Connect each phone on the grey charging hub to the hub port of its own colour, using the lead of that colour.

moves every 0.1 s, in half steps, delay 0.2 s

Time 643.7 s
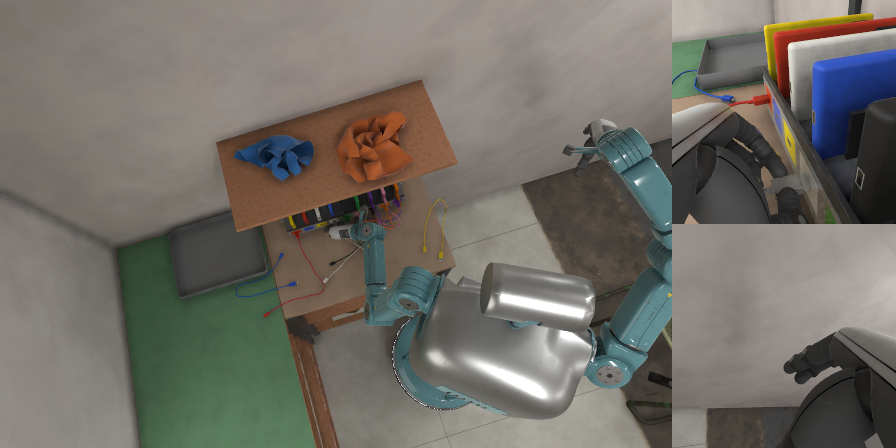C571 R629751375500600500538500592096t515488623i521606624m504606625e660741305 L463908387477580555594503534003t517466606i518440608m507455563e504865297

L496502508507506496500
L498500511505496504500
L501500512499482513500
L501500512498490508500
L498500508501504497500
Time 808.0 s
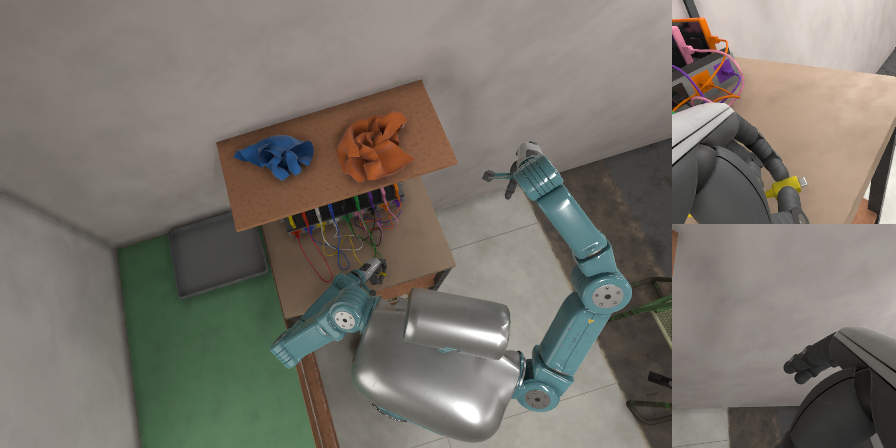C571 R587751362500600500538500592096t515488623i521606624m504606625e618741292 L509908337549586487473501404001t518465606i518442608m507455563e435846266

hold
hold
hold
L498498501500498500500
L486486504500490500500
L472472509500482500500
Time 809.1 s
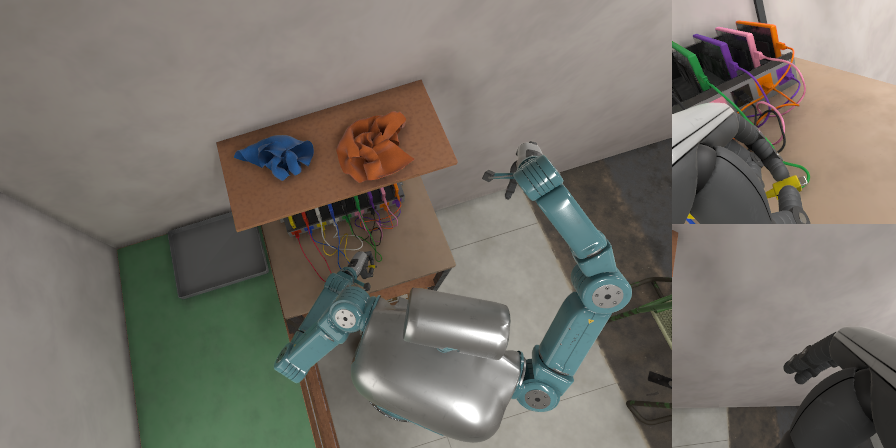C571 R587751362500600500538500592096t515488623i521606624m504606625e618741292 L495896343551586501503499400001t519465606i519442608m507456563e439843254

L429468516476458497500t500493497i501507497m500499499
L426476516471456493500t501492496
L426478516472456490500t501491496i502508496
L426478516472458487500t501493496i502507496
L426480516471458486500t500494497i501506497
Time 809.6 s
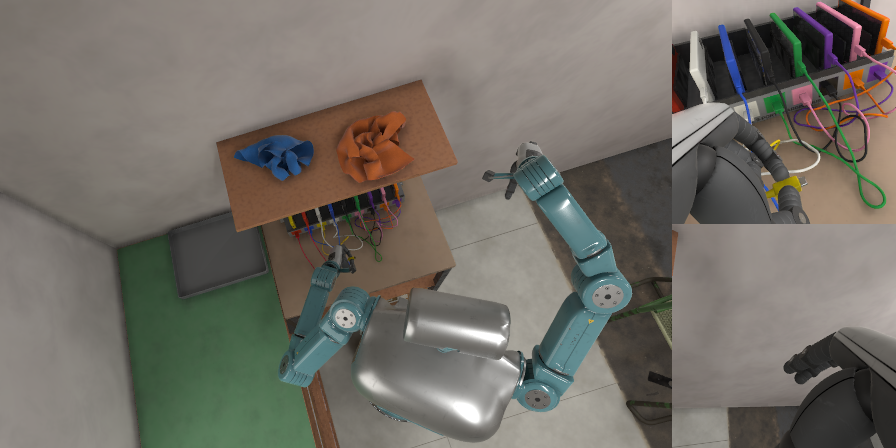C571 R587751362500600500538500592096t515488623i521606624m504606625e618741292 L476887347554584503539478411001t518465606i518442608m507455563e441844253

L425480517472458483500t500497498i500504498
L425482514472458480500
L432490510472456476500m500501501
L437500506470454470500
L440506504471454464500
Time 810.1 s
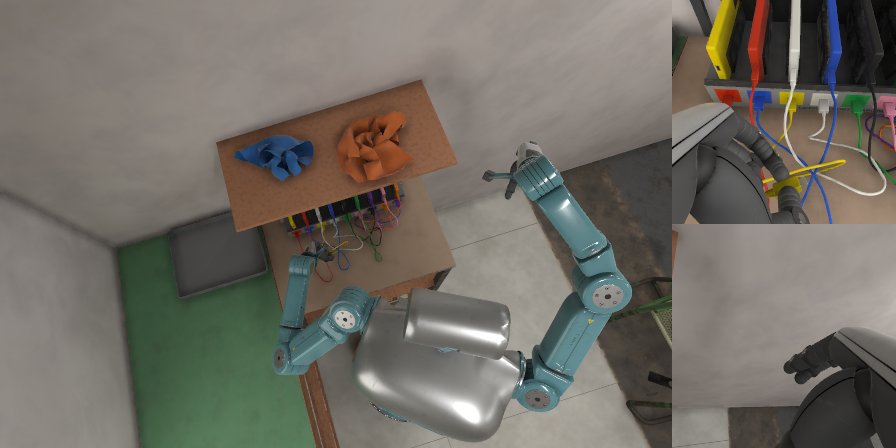C571 R587751362500600500538500592096t515488623i521606624m504606625e618741292 L459882350565576505561452436001t518465606i518442608m507455563e436844259

L442508503473454460500
L442510503477454458500
L442510503480454456500t501496498
L442510503484454455500t501495498i501505498
L446512505489454455500t501494497i501506497
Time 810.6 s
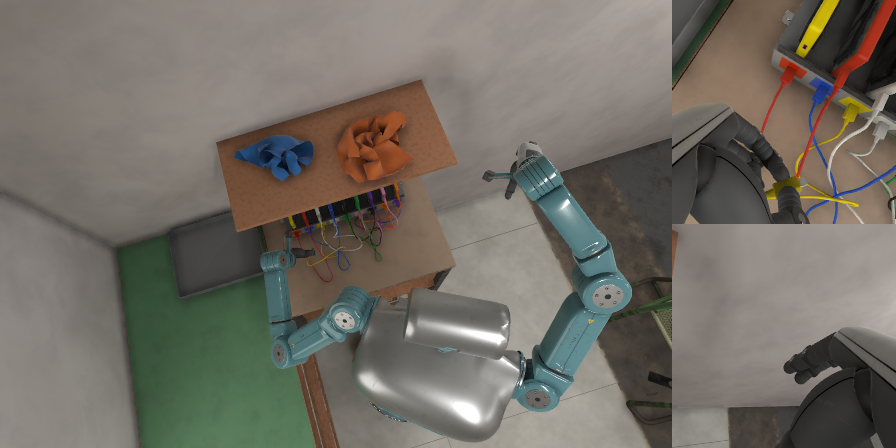C571 R587751362500600500538500592096t515488623i521606624m504606625e618741292 L444883352583551521555420478001t518465606i518442608m507456563e435846265

L456518520493454457500t501493497m500499499
L465526538495456457500t501492496i501507496
L477532556498456461500t501491496i501508496
L484536566500458464500
L490536567502462467500
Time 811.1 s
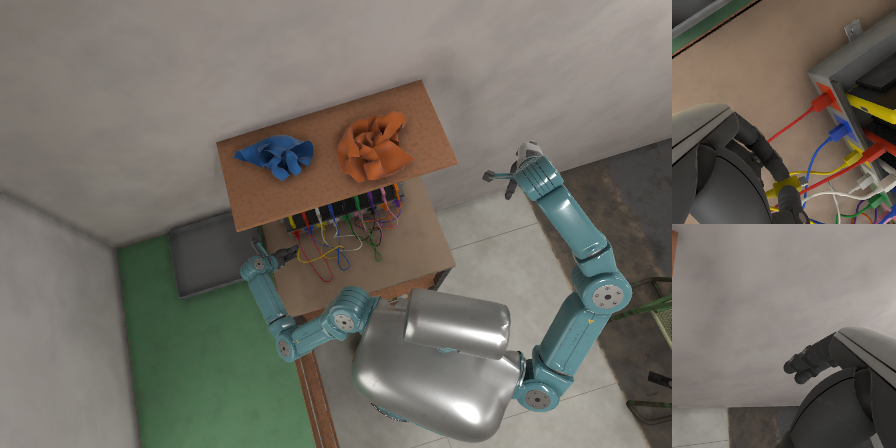C571 R587751362500600500538500592096t515488623i521606624m504606625e618741292 L432887361581516556518402502001t519465606i518442608m507455563e439852273

L491530562504468473500i502508495
L491518544503480483500
L493508526
L496502512500496500500t501494497i501506497
Lt501497498i500504498
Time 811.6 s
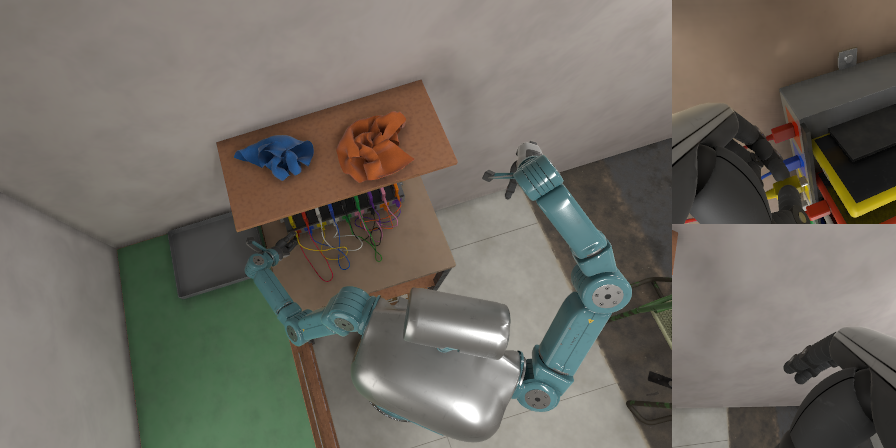C571 R587751362500600500538500592096t515488623i521606624m504606625e618741292 L429892374568499573497400501001t519465606i519442608m507455563e443856283

hold
Lm500501501
Lt500496498
hold
L498498501500502500500
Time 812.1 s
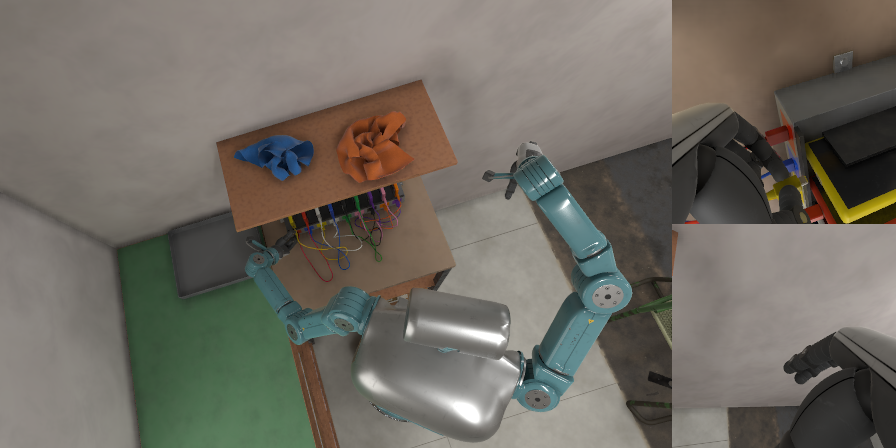C571 R587751362500600500538500592096t515488623i521606624m504606625e618741292 L429893375567499574497400502001t519465606i518442608m507455563e443856284

L498498504501504502500
L496496505502506503500
L496496505502506503500
L496494505502504503500
hold
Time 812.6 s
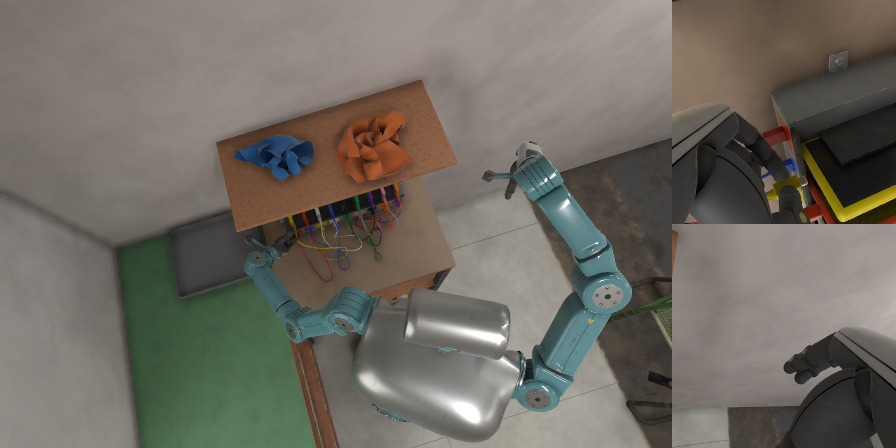C571 R587751362500600500538500592096t515488623i521606624m504606625e618741292 L428892376569500572499400501001t519465606i518442608m507456563e442856285

hold
hold
L498502501499502498500
L498502504496502498500
hold
L498498504
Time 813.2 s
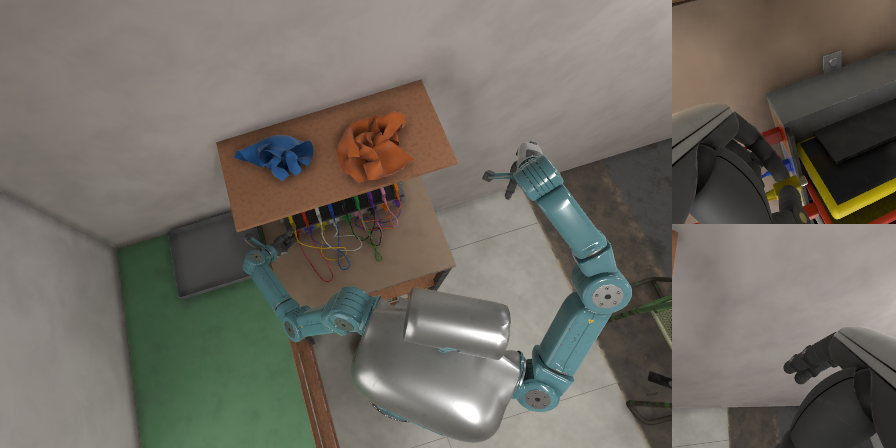C571 R587751362500600500538500592096t515488623i521606624m504606625e618741292 L428892376570500571499400500001t519465606i518442608m507456563e441855286

L498500504
L499500506
hold
hold
Lt501495498i501505498
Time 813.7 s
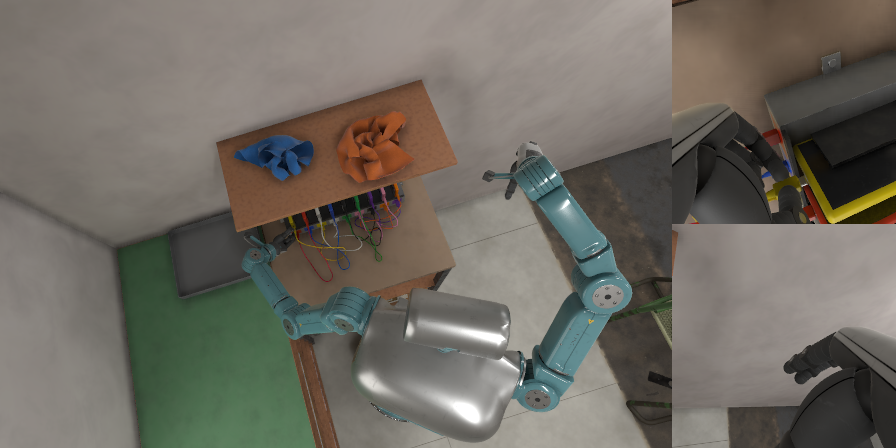C571 R587751362500600500538500592096t515488623i521606624m504606625e618741292 L428892377571500571499400502001t519465606i518442608m507456563e440854288

Lt501494497i501506497
Lt501493497m500499499
L499500503t501488494i502511494m500499500
Lt502483490i503516490
L499500506
L498498508498498501500t503482490i504517489
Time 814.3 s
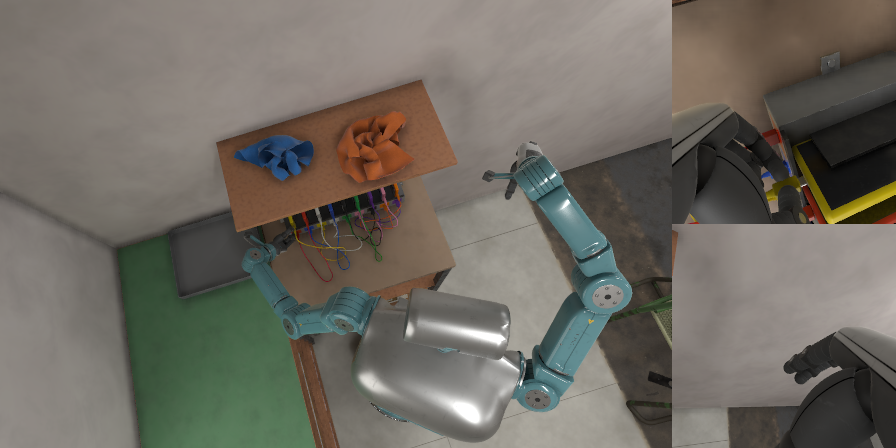C571 R587751362500600500538500592096t515488623i521606624m504606625e618741292 L428892378571500571499400502001t518465606i518442608m507455563e440854288

L498498508494498499500m500500499
L498496508490500492500
L499498506498500497500
L500502507511500512500
L500502507513500515500
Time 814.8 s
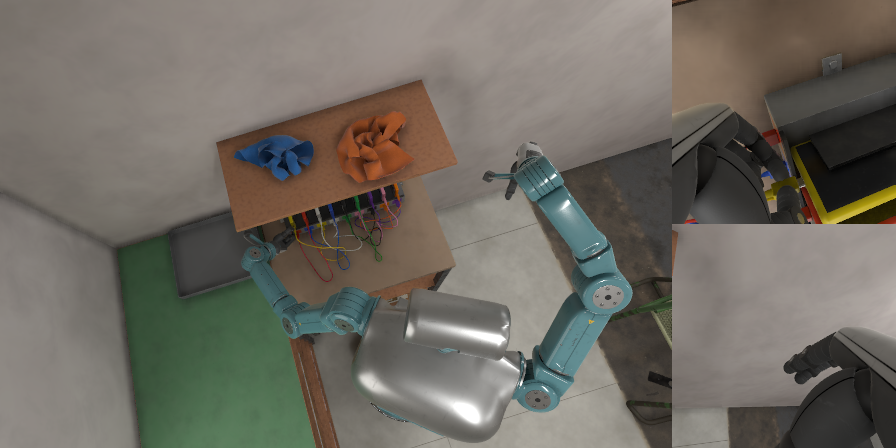C571 R587751362500600500538500592096t515488623i521606624m504606625e618741292 L427891378570502571497400506001t517464606i518442609m507455563e439854289

L499498506502500503500
L499498506496500493500
hold
L500498507
hold
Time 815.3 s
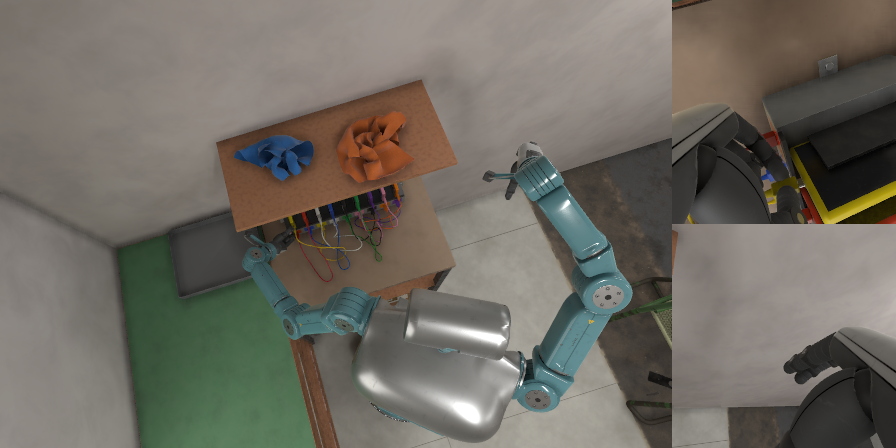C571 R587751362500600500538500592096t515488623i521606624m504606625e618741292 L427892378570502571500400503001t517464606i518442609m507455562e440854288

hold
L498498508504500495500
L498498508502500492500
L498496508489500498500
L498494508477500506500
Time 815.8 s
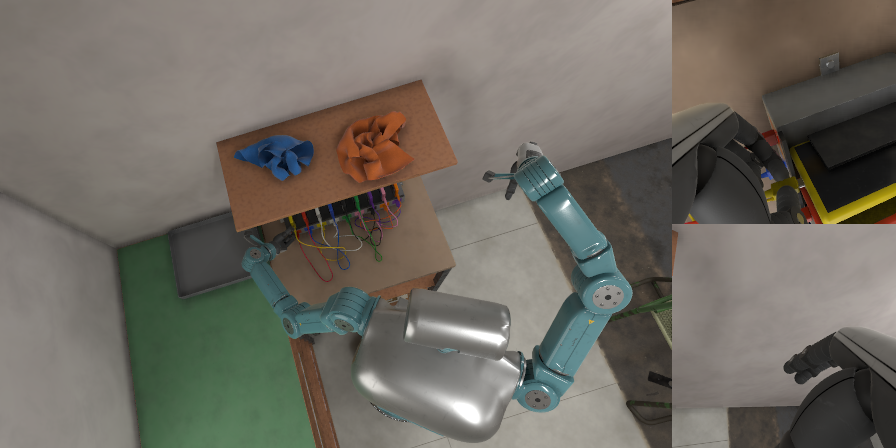C571 R587751362500600500538500592096t515488623i521606624m504606625e618741292 L427892378570500571497400502001t517464606i518442609m507455562e440854289

L498496508488500503500
L498500508504500499500
L498500508511500498500
hold
hold
